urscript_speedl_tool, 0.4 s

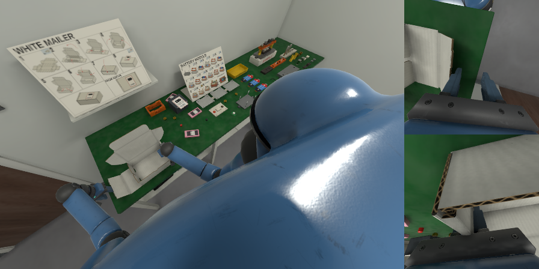R -251 831 376, -32 86 39, -77 0 -64, 13. L -531 830 104, 13 99 11, -75 17 -64, 46. Base. Camera 852, 0 86 51, 100 0 0

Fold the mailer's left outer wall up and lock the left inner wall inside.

speedl(in_tool([0.000, 0.000, 0.000, 0.00, 0.00, 0.00]), a=5) # right
rq_move(245) # right
speedl(in_tool([-0.002, -0.101, 0.011, 0.00, 0.00, 0.00]), a=5) # left
rq_move(130) # left
set_base([0.000, 0.000, 0.000])
